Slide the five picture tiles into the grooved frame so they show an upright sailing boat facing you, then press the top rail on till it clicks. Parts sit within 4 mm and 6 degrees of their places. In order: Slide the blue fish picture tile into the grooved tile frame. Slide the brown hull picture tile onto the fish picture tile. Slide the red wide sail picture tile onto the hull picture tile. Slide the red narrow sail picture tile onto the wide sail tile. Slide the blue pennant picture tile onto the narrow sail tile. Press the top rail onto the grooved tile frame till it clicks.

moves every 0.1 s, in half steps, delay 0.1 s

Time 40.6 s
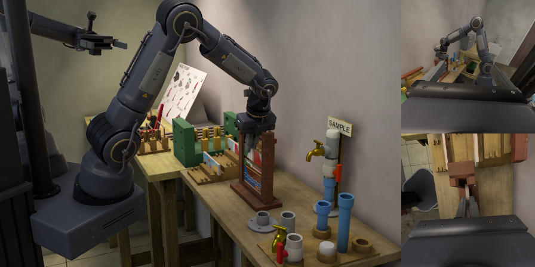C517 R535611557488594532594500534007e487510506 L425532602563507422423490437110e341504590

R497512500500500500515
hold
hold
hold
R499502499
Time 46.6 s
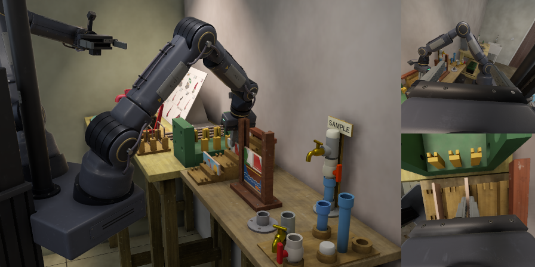C517 R527622604488594532594500535007e496523533 L425532602563507422423490437110e341504590

R497420497
R496404499
R494398497
R490396493
R489396483
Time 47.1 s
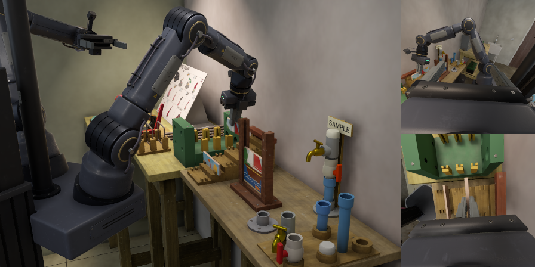C517 R526600604488594533594500535007e489515528 L425532602563507422423490437110e341504590

R491400466
R500410446
R508436424
R517460407
R524484397
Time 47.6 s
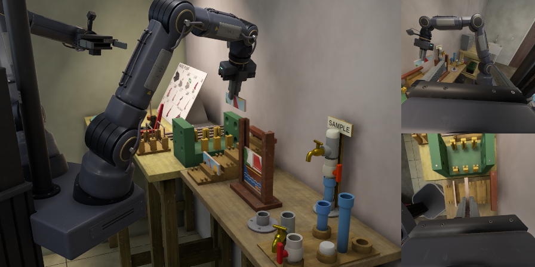C517 R525576593488594533594499535007e482508515 L425532602563507422423490437110e341504590

R528496392
R525502392
R524504400
R524512411
R523518424
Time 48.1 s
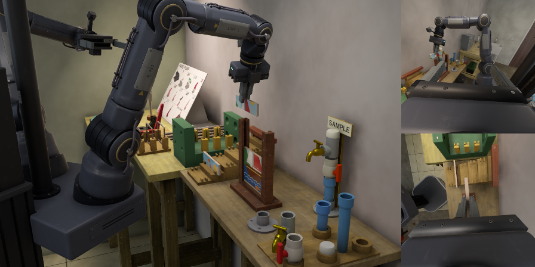C517 R532574566488594533594500535007e477505501 L425532602563507422423490437110e341504590

R515524442
R510522462
R504514482
hold
hold
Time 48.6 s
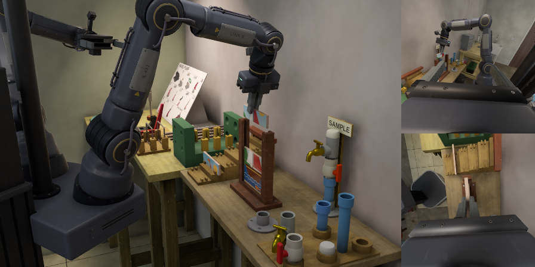C517 R536579553488594533594500535007e477505498 L425532602563507422423490437110e341504590

hold
hold
R499500499500502500500
R497500500
hold
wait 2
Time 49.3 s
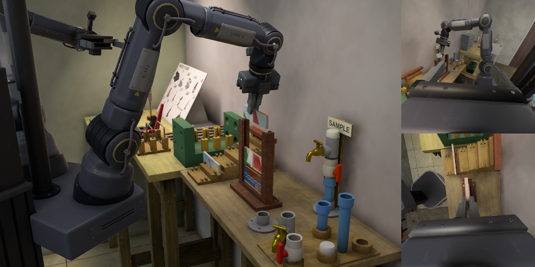C517 R536579553488594532594500535007e477504498 L425532602563507422423490437110e341504590

R499510499
R499520499499498499500
R499528499
R499532499
R499546499
R499562499
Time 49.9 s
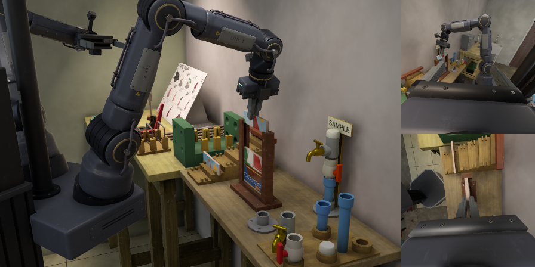C517 R536584553488594532594500535007e478505499 L425532602563507422423490437110e341504590

R499574499
R499572499
R499556499
R497538497
R497524497
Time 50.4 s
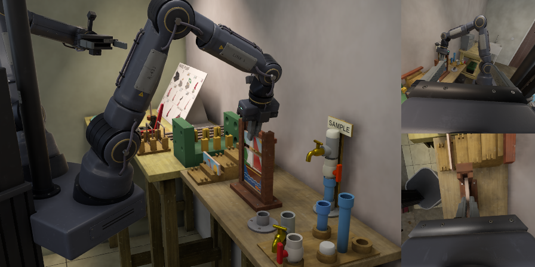C517 R536601553488594532594500535007e483507503 L425532602563507422423490437110e341504590

R499512499500500500515
hold
R499504499
hold
hold
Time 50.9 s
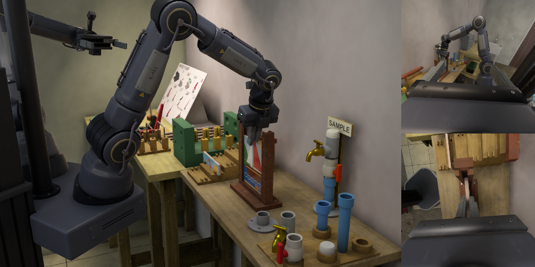C517 R536604553488594532594500535009e484508504 L425532602563507422423490437110e341504590

hold
hold
hold
R497484500
R497462500
R497432500
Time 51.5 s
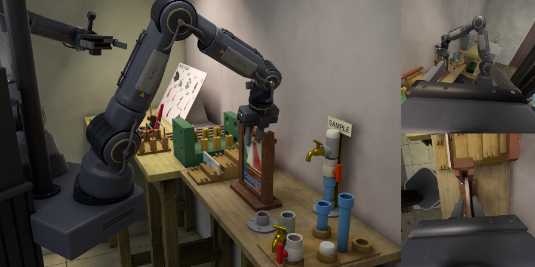C517 R536603553488594532594500535022e484508503 L425532602563507422423490437110e341504590

R492412506
R477410525
R459422547
R442448569
R434478581
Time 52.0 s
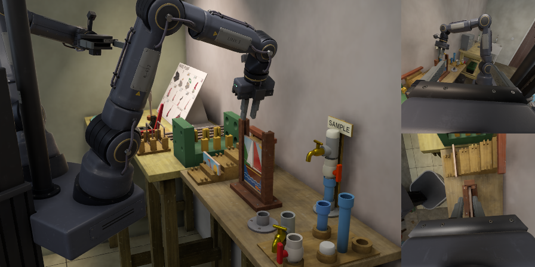C517 R532582558488594532594500535022e476504499 L425532602563507422423490437110e341504590

R427496588
R428506586
R431520584
R434538578
R446564562
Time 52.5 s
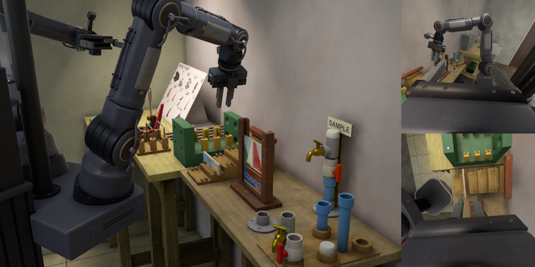C517 R514581581488594531594500535022e475504503 L425532602563507422423490437110e341504590

R460588545
R479604524
R490612510e534522540
R499606499
R499596496
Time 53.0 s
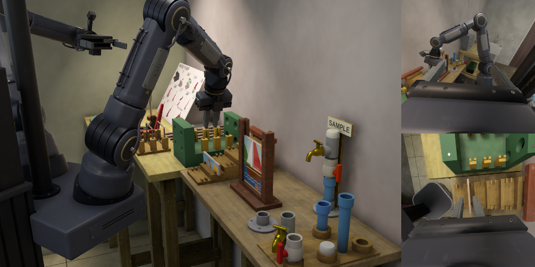C517 R505604592488594531594500535022e481507515 L425532602563507422423490437110e341504590

R499576499
R500550500
R500526497
R499510496
hold
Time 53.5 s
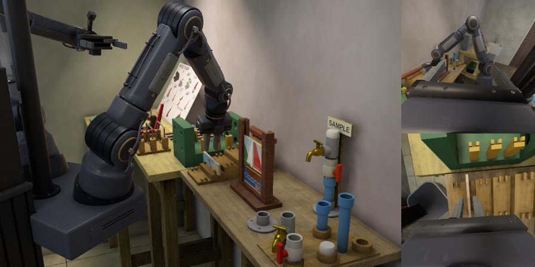C517 R505621592488594532594500535022e487512522 L425532602563507422423490437110e341504590

hold
R500516497
R500530497
R500540497
R500540497
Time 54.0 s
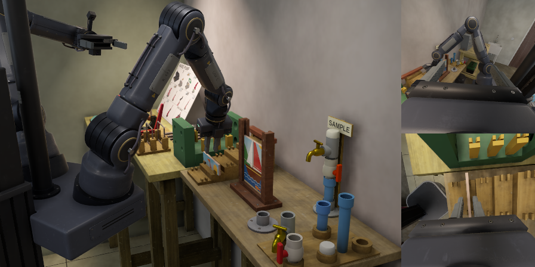C517 R505624591488594532594500535022e488513523 L425532602563507422423490437110e341504590

R500536497
R499528499
R499518499
hold
hold
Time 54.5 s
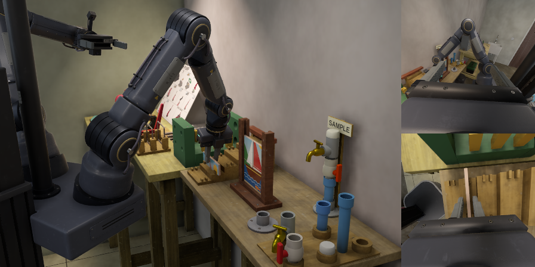C517 R506632591488594532594500535022e492517527 L425532602563507422423490437110e341504590

R499500499500502500485
hold
hold
hold
hold
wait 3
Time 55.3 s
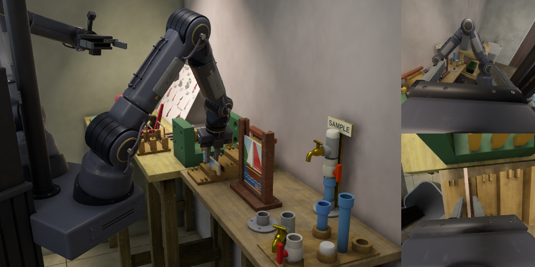C517 R506632591488594532594500535022e492517527 L425532602563507422423490437110e341504590

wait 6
R500502497
hold
hold
hold
R499486499
R499468499
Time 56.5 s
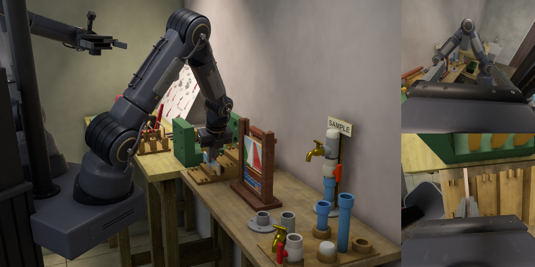C517 R506632591488594532594500535007e492517527 L425532602563507422423490437110e341504590

R500444500
R500424500
R499408499
R500398497
R506396500
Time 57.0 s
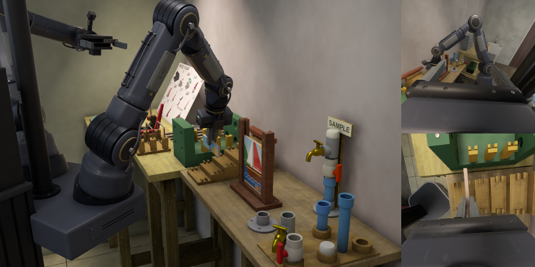C517 R506613591488594532594500535007e485510520 L425532602563507422423490437110e341504590

R513396504
R520398503
R527400499
R537408483
R545418463
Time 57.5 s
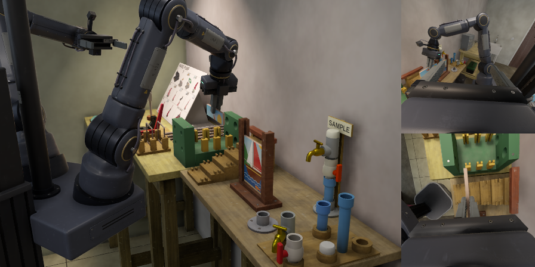C517 R511585591488594532594500535007e478505511 L425532602563507422423490437110e341504590

R552442439
R555464422
R555486411
R552496408
R554502407
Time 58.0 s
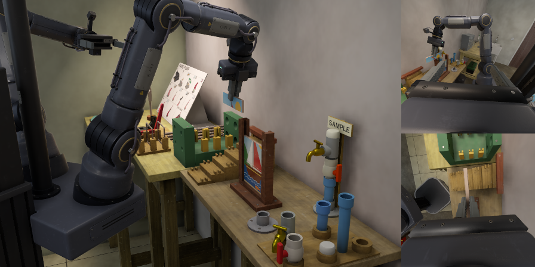C517 R525574573488594532594500535007e476504502 L425532602563507422423490437110e341504590

R552504405
R542512418
R535520431
R523524452
R514522466
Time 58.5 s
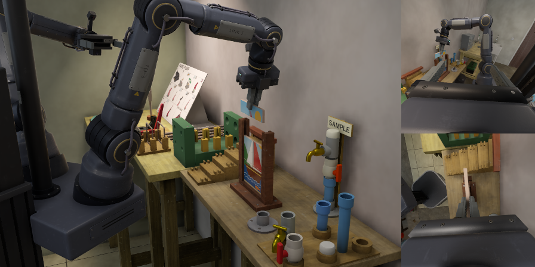C517 R537577552488594532594500535007e476504498 L425532602563507422423490437110e341504590

R506514480
hold
hold
R497502500
hold
R496510499
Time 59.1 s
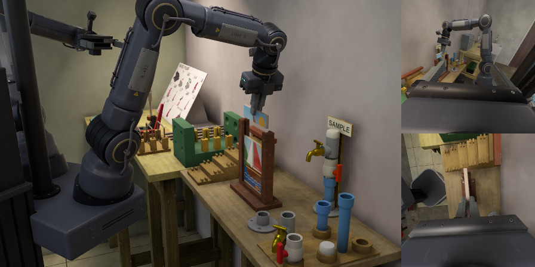C517 R538579549488594532594500535007e477505498 L425532602563507422423490437110e341504590

R496520499
R497526497
R499530499
R499540499
R499550499
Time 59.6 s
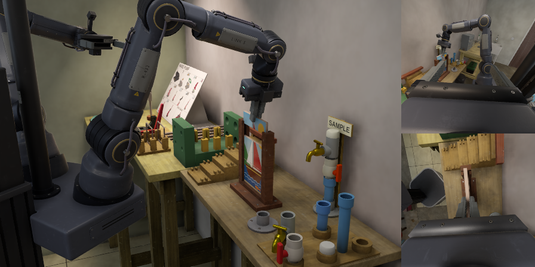C517 R538585549488594532594500535007e477505498 L425532602563507422423490437110e341504590

R499548499
R499536499
R499522499
R499512499500500500515
hold
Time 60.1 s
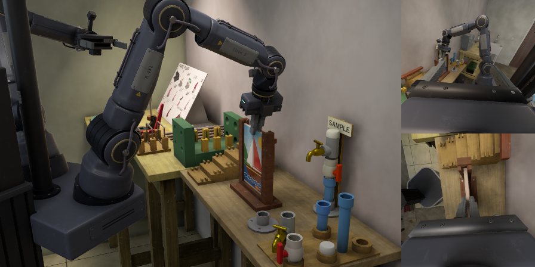C517 R538594549488594532594500535007e480506500 L425532602563507422423490437110e341504590

hold
hold
hold
hold
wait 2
R497486500
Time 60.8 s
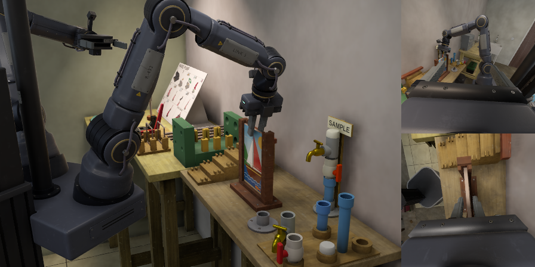C517 R538595549488594532594500535022e481506501 L425532602563507422423490437110e341504590

R499468501
R500446511501500499500
R503434525501500499524
R510444555500500497500
R516466583500500494500
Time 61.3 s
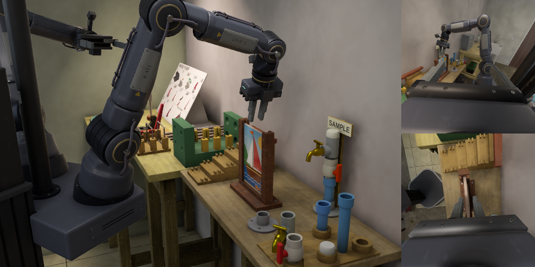C517 R539582553489594532594499534022e478505500 L425532602563507422423490437110e341504590

R519486598501500493500
R519496600501500493500e534518548
R519500600501500493500
R520502599501500493500
R519504600501500493500
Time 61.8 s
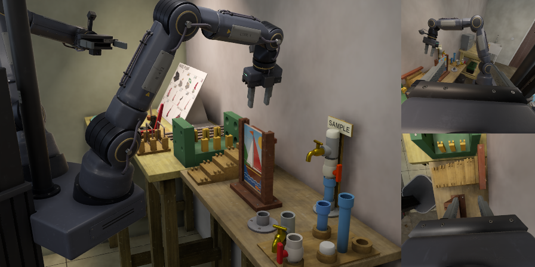C517 R544579579494594532594494535046e486509511 L425532602563507422423490437110e341504590

R519508600501500493500
R518524595501500493500
R517544588501500493500
R514566565
R509584545
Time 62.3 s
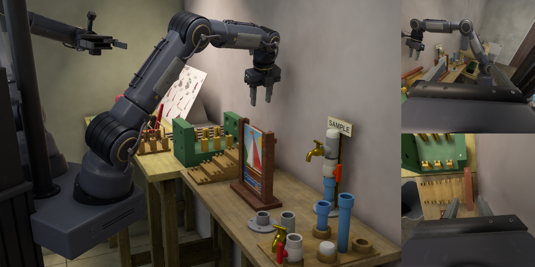C517 R549586604499595532593489535046e493519530 L425532602563507422423490437110e341504590

R504592524
R501586510501500499500
R499562501
R499544499
R497522497
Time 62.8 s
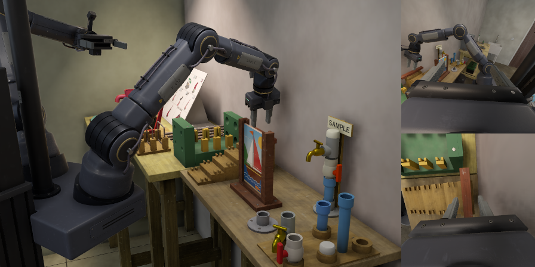C517 R550606609500594533593488535046e497526537 L425532602563507422423490437110e341504590

hold
R499500499
hold
R499502499
R500508497499500504500
R499518496496500510500
